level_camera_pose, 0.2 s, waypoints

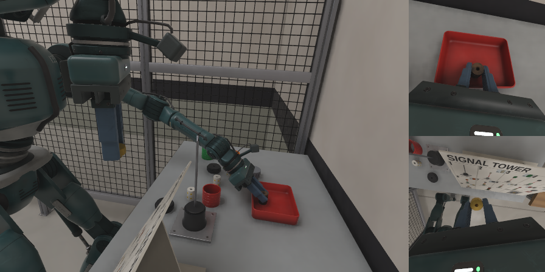R -121 133 289, 0 100 1, 19 1 -98, 27. L 208 426 597, 72 64 -26, -34 0 -94, 24. Base. Camera 1217, 2 36 93, 100 -5 0
R470533322500600501519501402027 L552606399572564474466500406024 B500500500

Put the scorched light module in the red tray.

R470533322500600501519501402000 L552608400572565475466501406046
